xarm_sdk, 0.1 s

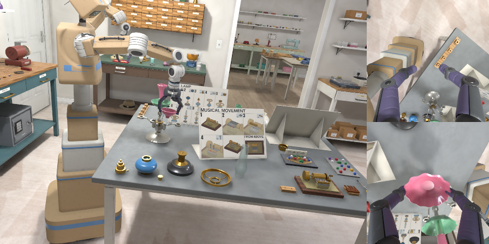R 446 -423 250, -4 17 -98, -95 29 9, 77, tips 0 -50 146, 0 44 147. L 303 284 392, 0 1 -100, 98 22 0, 45, tips 0 31 146, 0 -30 147. Base. Camera -29 -1824 766, 35 86 -36, 94 -34 10
right.set_servo_cartesian([446.4, -423.4, 249.7, 174.9, 8.8, -107.5])
right.set_gripper_position(519)
right.move_thumb(0.0, -49.7, 146.4)
right.move_index(0.0, 43.9, 146.7)
left.set_servo_cartesian([303.1, 284.4, 391.5, -179.9, -0.5, 102.7])
left.set_gripper_position(306)
left.move_thumb(0.0, 31.5, 146.0)
left.move_index(0.0, -30.5, 146.6)
base.move(0.0, 0.0, 0.0)

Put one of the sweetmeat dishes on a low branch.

right.set_servo_cartesian([452.3, -415.8, 266.3, 176.6, 12.4, -91.2])
right.set_gripper_position(422)
right.move_thumb(0.0, -42.1, 146.4)
right.move_index(0.0, 32.4, 145.8)
left.set_servo_cartesian([302.9, 284.3, 391.8, -180.0, -0.5, 102.7])
left.set_gripper_position(310)
left.move_thumb(0.0, 31.8, 145.7)
left.move_index(0.0, -30.6, 146.6)
